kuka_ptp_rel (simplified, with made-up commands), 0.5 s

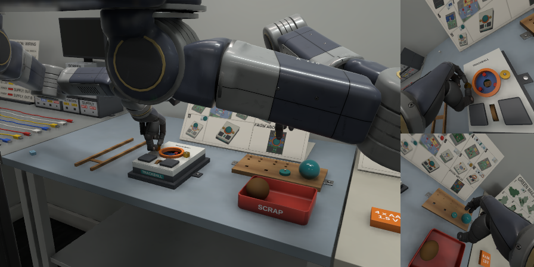R joints 77 81 -79 117 64 -74 38, 459 -295 152, 0 0 -100, 100 0 0, 63, tips 15 8 124, 24 85 125, 7 86 126, -10 40 66, -21 40 59. L joints 22 67 -95 113 31 -102 99, 424 46 48, 0 -1 -100, -97 -24 0, 7, tips 17 -32 106, 18 -62 108, 6 -45 62, -10 -42 56, -22 -42 51. Torso joints 519. Base. Camera -270 -466 382, 83 45 -32, 47 -88 0

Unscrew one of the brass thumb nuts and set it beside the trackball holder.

R: PTP_REL {A1 0.10, A2 0.06, A3 0.15, A4 -0.08, A5 0.22, A6 -0.01, A7 -0.18}
L: PTP_REL {A1 18.69, A2 10.41, A3 -6.55, A4 2.92, A5 15.71, A6 42.76, A7 -48.44}
L: GRIP(11.4)
L: SET_thumb({thumb_x -0.2, thumb_y 2.1, thumb_z -0.1})
L: SET_index({index_x -1.0, index_y -2.9, index_z -0.1})
L: SET_middle({middle_x 0.0, middle_y 1.3, middle_z 6.2})
L: SET_ring({ring_x 0.1, ring_y 0.5, ring_z 3.1})
L: SET_little({little_x -0.3, little_y 1.0, little_z 3.1})
SET_torso({t1 -1.0})
